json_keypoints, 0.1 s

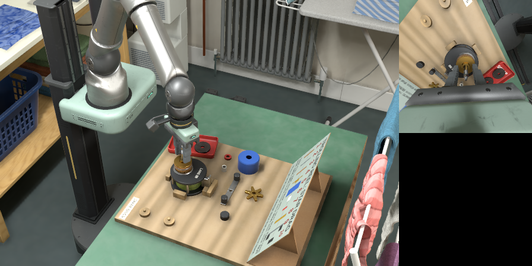R 464 -258 131, 0 0 -100, -86 52 0, 32. Camera 992 -1269 1190, -32 69 -65, 91 42 -1
{"arm": {"points": [463.4, -258.5, 251.2, 486.1, -272.0, 131.3, 441.2, -245.0, 131.2]}}

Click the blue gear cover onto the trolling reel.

{"arm": {"points": [466.0, -256.0, 285.2, 488.2, -269.8, 165.2, 443.3, -242.8, 165.2]}}
